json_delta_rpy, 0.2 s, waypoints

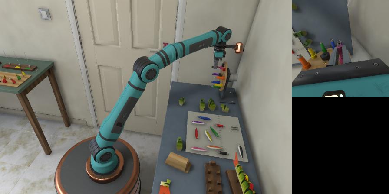R 712 564 203, 1 -1 -100, -3 100 -1, 13. Base. Camera 518 -733 875, -18 77 -61, 97 22 0

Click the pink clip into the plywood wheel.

{"arm": {"position": {"x": 7.4, "y": 0.4, "z": -0.8}, "grip": 0.00}}
